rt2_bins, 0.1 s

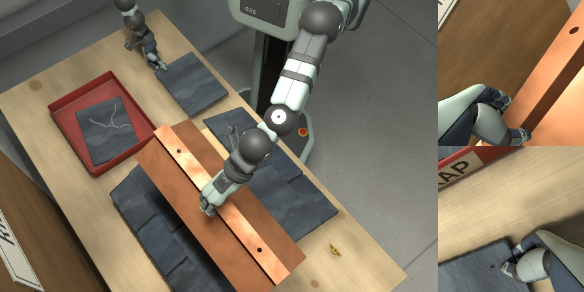R 251 -305 810, 17 90 -41, -7 -41 -91, 0, tips 11 35 103, 14 47 105, 4 47 106, -11 49 102. L 679 143 1092, 0 0 -100, -91 41 0, 34, tips 12 -13 105, 17 -60 106, 3 -60 105, -10 -61 102. Base. Camera 973 325 2037, -40 -23 -89, -48 88 -1

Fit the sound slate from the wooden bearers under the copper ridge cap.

0 128 128 131 140 126 129 255 128 128 128 128 128 128 128 128 128 128 128 128 128 128 128 128 128 128 193 128 128 128 128 128 128 128 128 128 128 128 128 128 128 128
